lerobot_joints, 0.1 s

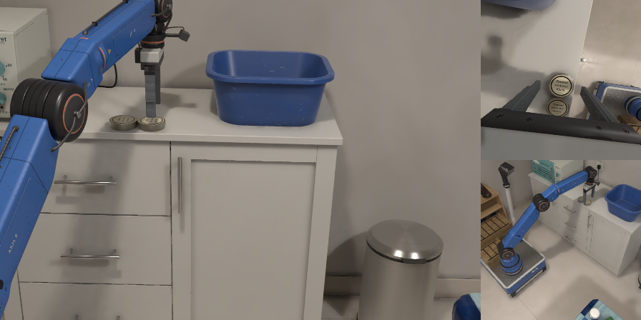R joints -71 41 37 0 101 71, 563 764 61, 0 0 -100, 0 -100 0, 104. Camera 774 -945 640, 2 92 -39, 100 0 3
{"j1.pos": -70.7, "j2.pos": 41.5, "j3.pos": 37.3, "j4.pos": 0.0, "j5.pos": 101.3, "j6.pos": 70.7, "grip.pos": 81}

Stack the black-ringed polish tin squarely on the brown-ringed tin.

{"j1.pos": -71.0, "j2.pos": 39.1, "j3.pos": 45.1, "j4.pos": 0.0, "j5.pos": 95.4, "j6.pos": 71.0, "grip.pos": 81}
